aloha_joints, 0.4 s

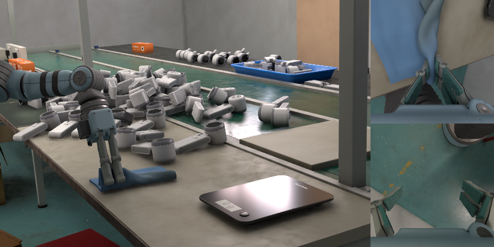R joints 31 24 83 23 -115 -3, 430 -355 848, 0 0 -100, 0 100 0, 120. L joints 1 38 94 58 -73 -135, 392 320 779, 34 -34 -88, 61 -63 48, 9. Torso joints 346. Camera 908 -738 1163, -30 93 -23, 95 29 -6
[0.021, 0.666, 1.647, 1.013, -1.282, -2.354, 0.07, 0.548, 0.422, 1.453, 0.399, -2.010, -0.053, 1.00, 0.346]

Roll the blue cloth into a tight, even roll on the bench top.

[-0.060, 0.755, 1.649, 1.153, -1.166, -2.394, 0.16, 0.549, 0.422, 1.450, 0.397, -2.008, -0.054, 1.00, 0.346]
